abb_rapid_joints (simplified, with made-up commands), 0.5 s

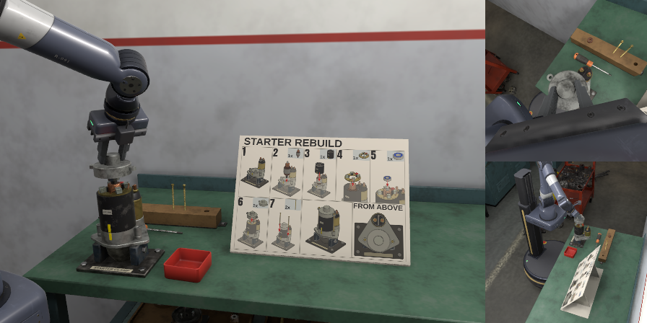R joints 29 12 105 37 69 74, 409 -53 263, 26 50 -83, 88 -47 -1, 35. Torso joints 509. Camera -300 -674 495, 88 38 -27, 39 -92 -2
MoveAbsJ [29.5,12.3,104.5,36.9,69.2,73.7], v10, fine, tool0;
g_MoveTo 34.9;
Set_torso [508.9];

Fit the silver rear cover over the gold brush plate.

MoveAbsJ [29.6,15.0,106.7,38.0,65.5,70.6], v60, fine, tool0;
g_MoveTo 0.0;
